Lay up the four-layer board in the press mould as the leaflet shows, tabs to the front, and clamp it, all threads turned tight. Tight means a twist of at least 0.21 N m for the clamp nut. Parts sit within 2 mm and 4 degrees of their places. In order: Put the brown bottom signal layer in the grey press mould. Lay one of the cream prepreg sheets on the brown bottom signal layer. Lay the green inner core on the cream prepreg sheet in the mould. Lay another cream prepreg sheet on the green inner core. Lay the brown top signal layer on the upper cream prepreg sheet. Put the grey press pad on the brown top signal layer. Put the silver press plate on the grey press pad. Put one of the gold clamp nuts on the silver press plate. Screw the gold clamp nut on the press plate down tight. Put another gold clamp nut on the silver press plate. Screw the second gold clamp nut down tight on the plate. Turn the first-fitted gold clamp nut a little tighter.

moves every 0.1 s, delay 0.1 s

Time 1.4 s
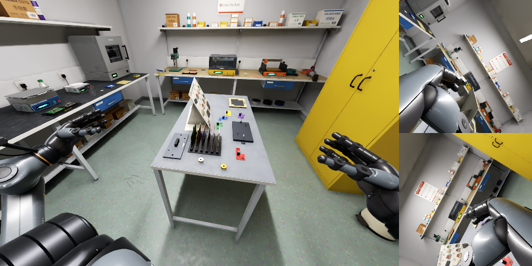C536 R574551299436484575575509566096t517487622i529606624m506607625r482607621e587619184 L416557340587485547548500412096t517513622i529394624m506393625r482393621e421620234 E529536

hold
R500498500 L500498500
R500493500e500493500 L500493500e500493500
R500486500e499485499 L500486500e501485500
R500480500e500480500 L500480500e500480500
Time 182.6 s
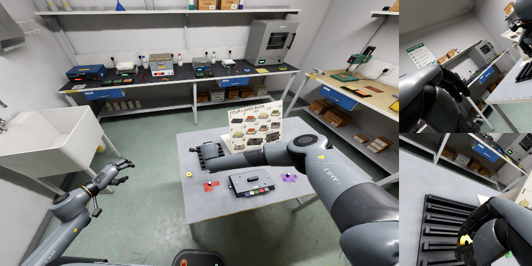C544 R521666362498600500544501590016t517530623i525561624m506565624r486542556e579572297 L415645326529577557464564432046t517485623i526422625m506422625r487460567e398600200 E503545

R562498479499532500500e531498488
R563497480499532500500e531496486
R563498479499532499500e529497485
R562498480499531499500e527496484
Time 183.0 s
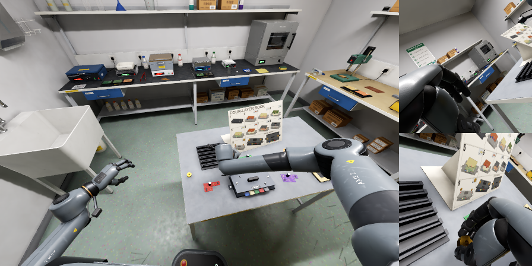C544 R548665353497600501580502559016t517530623i525561624m506565624r486542556e593571291 L415645326529577557464564432046t517485623i526422625m506422625r487460567e398600200 E503545

R563498479499532499500e526496483
R561497480499532500500e525496482
R563498479499532500500e524494482
R561499480499531499500e521494482
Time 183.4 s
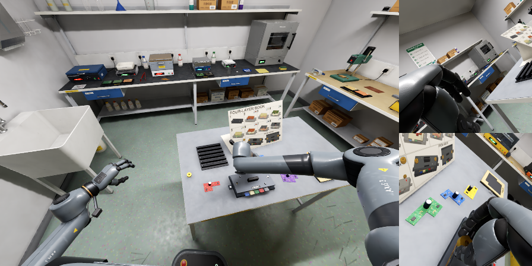C544 R576664344498600501599502515016t517530623i525561624m506565624r486542556e605568283 L415645326529577557464564432046t517485623i526422625m506422625r487460567e398600200 E503545

R558500481499529499500e517496484
R548506484499524500500e513499486
R530513490499515500500e504505494
R514514495499508499500
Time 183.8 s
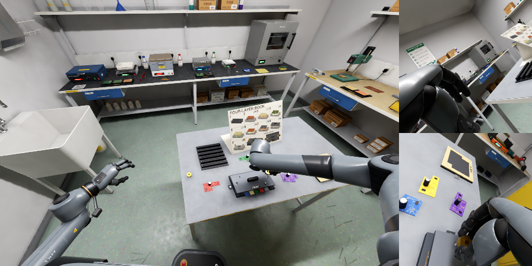C544 R595667338498600501598502481016t517530623i525561624m506565624r486542556e610568278 L415645326529577557464564432046t517485623i526422625m506422625r487460567e398600200 E503545

R504507499
hold
hold
hold
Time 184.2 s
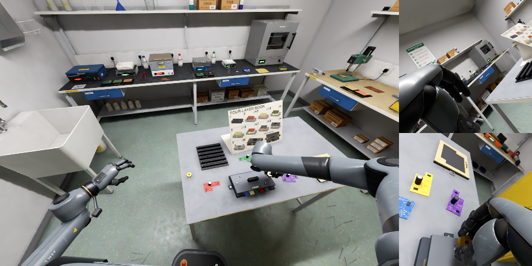C544 R597669337499600500598501478016t517530623i525561624m506565624r486542556e609569278 L415645326529577557464564432046t517485623i526422625m506422625r487460567e398600200 E503545

hold
R501503501
R501506501
R500506500
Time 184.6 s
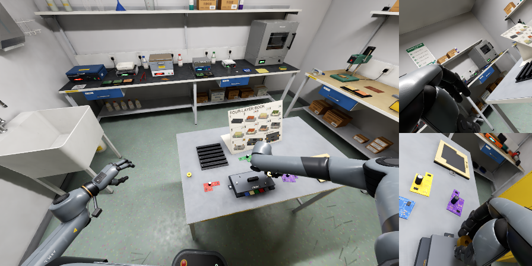C544 R597670338499600500598501478016t517530623i525561624m506565624r486542556e609570278 L415645326529577557464564432046t517485623i526422625m506422625r487460567e398600200 E503545

R500505500
R500504500
R500503500
R500503500
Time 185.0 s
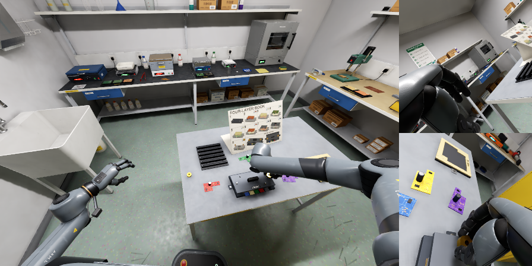C544 R597672338499600500598502478016t517530623i525561624m506565624r486542556e608571278 L415645326529577557464564432046t517485623i526422625m506422625r487460567e398600200 E503545

R500503500
hold
R500500500
hold
hold
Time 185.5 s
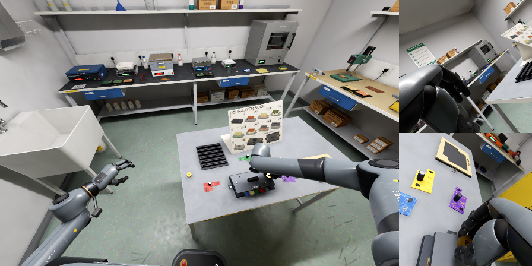C544 R597673338499600500598501478017t517530623i525561625m506565624r486542556e608572278 L415645326529577557464564432046t517485623i526422625m506422625r487460567e398600200 E503545

Rt502517495i499492498m500491497
Rt500501500i500499500m500499500
Rt500499500i500501500m500501500
Rt500499500i500501500m500502500
Rt500499499i500502499
Rt500498500i500503500m500502500
Rt500495500i501507500m500505500r500499504
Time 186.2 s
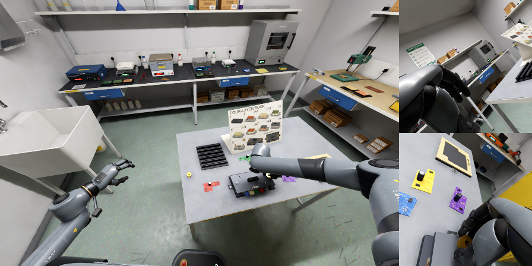C544 R597673338499600500598501478022t516527623i525564624m506568625r486542556e608572278 L415645326529577557464564432046t517485623i526422625m506422625r487460567e398600200 E503545

Rr500498506
Rt500497500m500502500r500497507
Rm500499500r500499506
R500500500500492500500r500500505
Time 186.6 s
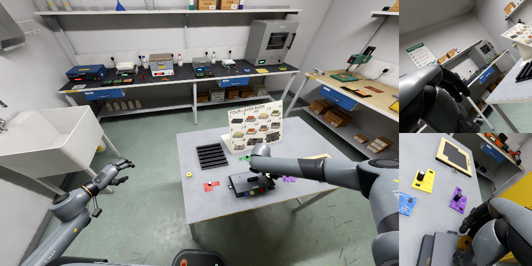C544 R597673338499600500598501478031t516523623i526570625m506571625r487540563e608572278 L415645326529577557464564432046t517485623i526422625m506422625r487460567e398600200 E503545

R500500499500479500500
R500500499501466500500t500501500e514487489
R500500499501455500500
R499500499500450500500
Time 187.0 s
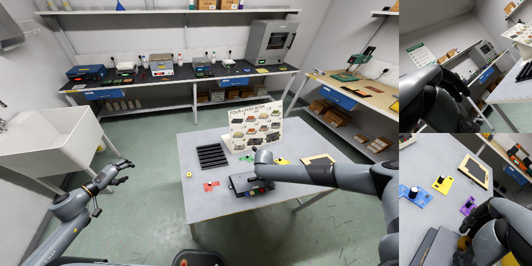C544 R597673338499600501596501526030t516524623i526570625m506570625r487540566e614567273 L415645326529577557464564432046t517485623i526422625m506422625r487460567e398600200 E503545

R499500498500449501500
R500500498501449501500e518484475
R500500498501448501500
R500500499501448501500
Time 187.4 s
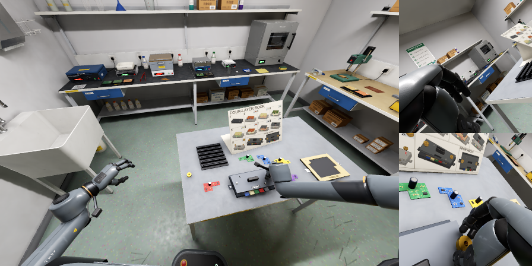C544 R596673338499600501550500587030t516524623i526570625m506570625r487540566e621561263 L415645326529577557464564432046t517485623i526422625m506422625r487460567e398600200 E503545

R500500499501449500500
R500500499500453500500
R501501498499460501500
R503500498499465501500
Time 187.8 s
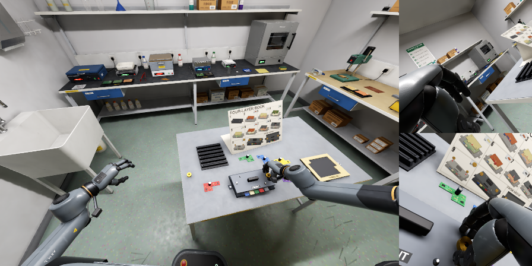C544 R596673337499600501481499598030t517524623i526570625m506570625r487540566e624563254 L415645326529577557464564432046t517485623i526422625m506422625r487460567e398600200 E503545

R504499499500462500500
R503499500501454500500
R502500500501450501500
R501500501500450501500
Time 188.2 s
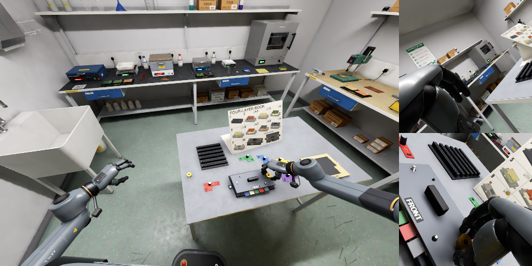C544 R597673337499600501424498565030t516524623i526570625m506570625r487540566e622575252 L415645326529577557464564432046t517485623i526422625m506422625r487460567e398600201 E503545

R501499501500449500500
R500499501500448500500
R500499502499454500500
R500498502499461500500
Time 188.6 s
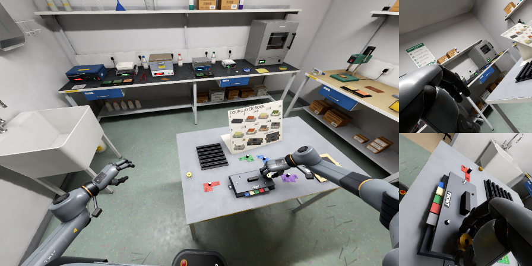C544 R597673337498600502400498496030t516524623i526570625m506570625r487540566e612582267 L415645326529577557464564432046t517485623i526422625m506422625r487460567e398600200 E503545

R500498501499474500500
R500498501500489499500
hold
hold
